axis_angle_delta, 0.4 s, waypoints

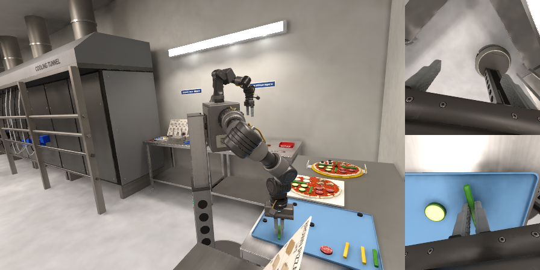R 172 -551 26, 0 0 -100, -90 45 0, 10. L 379 414 411, 0 0 -100, 0 -100 0, 110. Base. Camera -178 -1303 624, 8 98 -20, 99 -10 -8

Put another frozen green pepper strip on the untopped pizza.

right position: 4.8 2.5 4.4; rotation: 0.02 0.02 1.00 8.4; gripper: 0.7
left position: 0.0 0.0 0.0
base: 0.0 0.0 0.0
